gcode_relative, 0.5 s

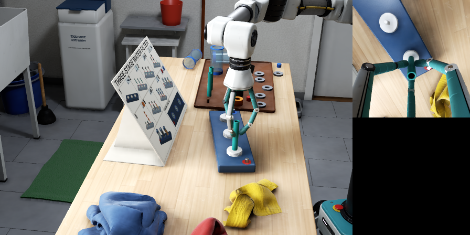R 614 178 924, 0 1 -100, -34 94 1, 16, tips 0 -13 199, 12 7 200, -13 8 200. Base. Camera 1021 1438 1642, -16 -88 -46, -98 18 0

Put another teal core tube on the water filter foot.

G91 G1 X-0.6 Y-15.2 Z58.5 A-0.4 B-0.1 C0.5 S29.4
M100 (thumb) 0.0 -8.1 0.4
M100 (index) 6.2 2.7 -0.2
M100 (middle) -5.9 3.2 0.3
